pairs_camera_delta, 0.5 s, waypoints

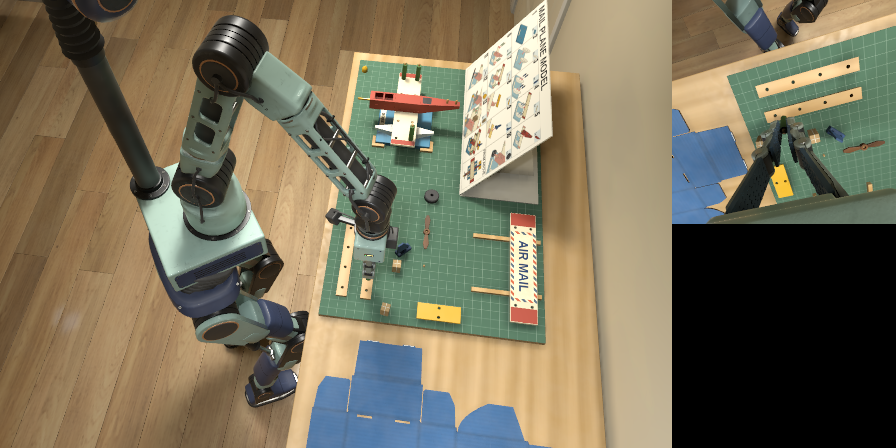R 72 95 1350, 1 50 87, 14 -86 49, 11. Base. Camera 2176, -1 -50 -87

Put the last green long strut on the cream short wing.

position x=+37 y=-175 z=+55 rotation rx=+0.0 ry=-0.1 rz=+0.0 grip=-4 | base forward=+0 left=+0 turn_left=+0.0
